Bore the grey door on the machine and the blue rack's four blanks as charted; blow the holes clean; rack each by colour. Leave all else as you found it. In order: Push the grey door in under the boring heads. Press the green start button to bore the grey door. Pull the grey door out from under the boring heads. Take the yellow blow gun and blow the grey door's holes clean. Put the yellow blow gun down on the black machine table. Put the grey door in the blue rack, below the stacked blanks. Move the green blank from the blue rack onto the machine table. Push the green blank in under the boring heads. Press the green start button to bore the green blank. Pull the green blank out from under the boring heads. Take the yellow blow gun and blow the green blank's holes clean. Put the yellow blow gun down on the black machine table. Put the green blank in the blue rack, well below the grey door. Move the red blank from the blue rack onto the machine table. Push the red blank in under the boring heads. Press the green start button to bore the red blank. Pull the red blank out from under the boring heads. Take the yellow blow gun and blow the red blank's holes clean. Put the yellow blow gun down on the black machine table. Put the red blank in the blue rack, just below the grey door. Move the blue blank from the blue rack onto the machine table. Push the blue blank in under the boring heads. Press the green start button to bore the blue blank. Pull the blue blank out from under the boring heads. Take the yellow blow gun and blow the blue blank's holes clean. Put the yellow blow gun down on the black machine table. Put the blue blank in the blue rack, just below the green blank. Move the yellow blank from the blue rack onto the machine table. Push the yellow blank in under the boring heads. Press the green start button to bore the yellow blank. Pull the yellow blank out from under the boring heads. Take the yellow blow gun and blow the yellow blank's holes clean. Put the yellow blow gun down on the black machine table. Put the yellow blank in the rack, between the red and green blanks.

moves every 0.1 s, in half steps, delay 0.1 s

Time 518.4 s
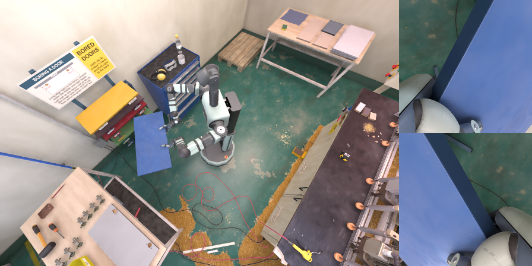C566 R374809397410480460480598497012t513528602i517553605m505554605r490553602e417740463 L383808354402481493518402507012t513471602i517445605m499446604r489447601e453737317

R508536501 L507536507503502510500
R507512500 L506512505
hold
R503492498495500506500
R503494498
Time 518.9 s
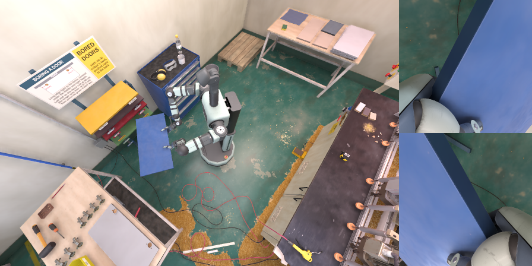C566 R375820397411479460479598496012t513528602i517553605m505554605r490553602e417744455 L385818354402480493520402507012t513471602i517445605m499446604r489447601e450742323

hold
Lt502475488m505518491
B500501503
B500502508
B500503514
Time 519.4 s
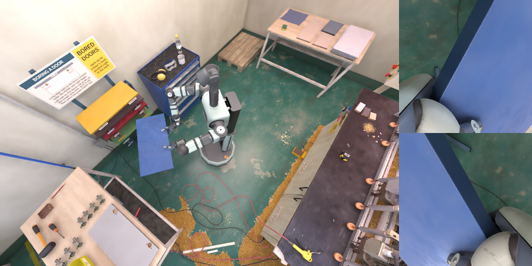C566 R375820396411479460479598496012t513528602i517553605m505554605r490553602e417744454 L385819353402480493519402507012t513471602i518445605m500446604r489447601e450742323

B500505519
B499507525
B499508531
B499509536
B499510541
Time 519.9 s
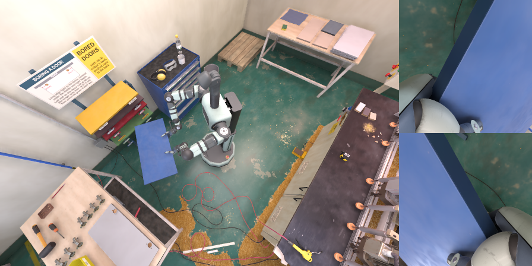C566 R379820380415479452479598494012t513528602i517553605m505554605r490553602e415744443 L392819338403480484519402509012t513471602i518445605m500446604r489447601e458742315

B499511546
B499513552
B498514555
Li499530484m504519490r501508497 B498515559
B498516564
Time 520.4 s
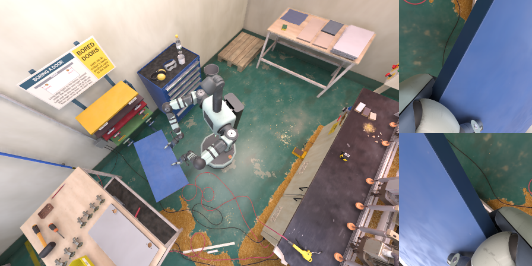C566 R389820347426479436481598490012t513528602i517553605m505554605r490553602e413744417 L411819308408480466517402512012t513471602i518445605m500446604r489447601e479742299

Lm501518491 B498516567
Lm496517493 B497517570
B497518573
Lm500518491 B498519576
B498520578
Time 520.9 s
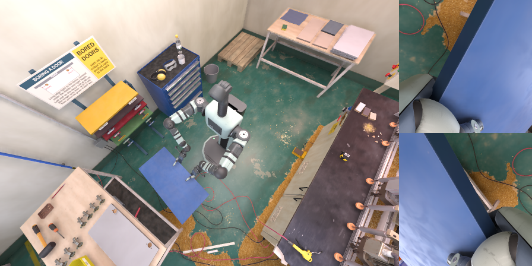C566 R415820306446479419484598485012t513528602i517553605m505554605r490553602e419744380 L446819274420480443513402516013t513471602i517446605m506446605r489447601e513742284

B497520581
B497520583
B497520583
Rt503527487r500490496 Lm505519490 B497522585
B497521584
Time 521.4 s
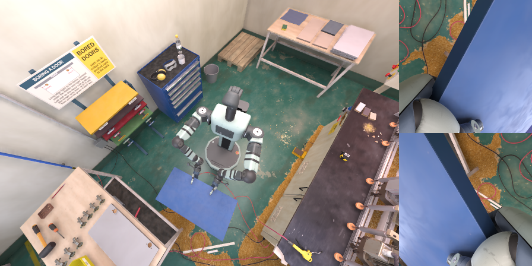C566 R453820271470479407489598481012t513528602i517553605m505554605r490553602e438744340 L491819249440480423508402519012t513471602i517446605m499446604r489447601e557742277

B497521585
B497521584
B497521584
L497490507 B497520583
B497520582
